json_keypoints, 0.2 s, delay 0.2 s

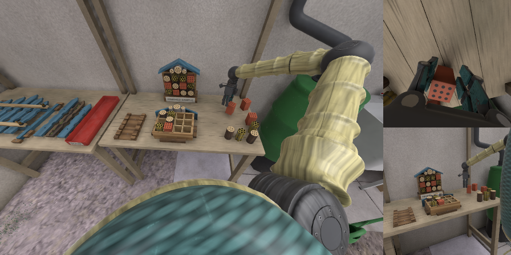R 720 -637 105, 1 0 -100, 42 -91 0, 51. Head -26 49. Camera 121 -37 735, 58 -28 -76, -44 -90 0
{"arm": {"points": [719.6, -637.6, 224.6, 705.3, -605.0, 104.5, 735.1, -669.8, 104.6]}, "head": [-0.455, 0.863]}

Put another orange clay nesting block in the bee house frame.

{"arm": {"points": [727.2, -579.2, 292.9, 712.6, -552.2, 172.7, 742.5, -607.6, 173.1]}, "head": [-0.453, 0.863]}
